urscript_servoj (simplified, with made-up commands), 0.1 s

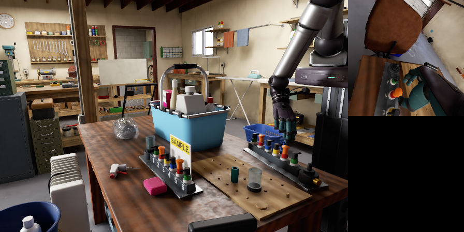R joints -27 66 -33 127 -55 -66 16, 382 70 136, 0 0 -100, 58 81 0, 36, tips 15 21 124, 24 72 126, 6 72 125, -10 41 66, -22 39 60. Torso joints 846. Base. Camera 1165 652 435, -44 -87 -22, -89 45 -3
servoj([-0.4783, 1.1518, -0.5739, 2.2210, -0.9568, -1.1439, 0.2856])
rq_move(159)
set_thumb([0.015, 0.021, 0.124])
set_index([0.024, 0.072, 0.126])
set_middle([0.006, 0.072, 0.125])
set_ring([-0.010, 0.041, 0.066])
set_little([-0.022, 0.039, 0.060])
set_torso([0.846])
set_base([0.000, 0.000, 0.0000])

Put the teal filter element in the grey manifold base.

servoj([-0.4810, 1.1335, -0.5818, 2.2268, -0.9715, -1.1382, 0.2957])
rq_move(191)
set_thumb([0.016, 0.031, 0.123])
set_index([0.023, 0.067, 0.125])
set_middle([0.006, 0.067, 0.124])
set_ring([-0.010, 0.041, 0.064])
set_little([-0.022, 0.039, 0.058])
set_base([0.000, 0.000, -0.0001])
